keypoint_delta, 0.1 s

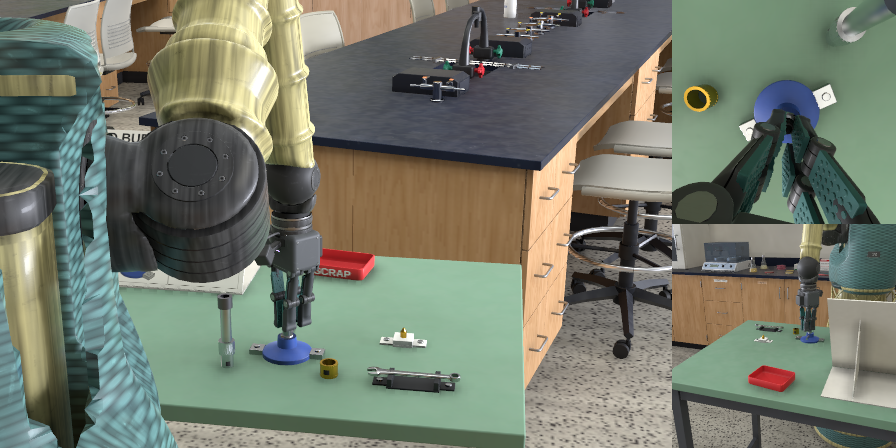R -69 651 1460, 0 100 0, -62 0 78, 9. Camera 1575, 0 32 95, 100 0 0

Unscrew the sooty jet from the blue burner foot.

R497498502502501508499501492
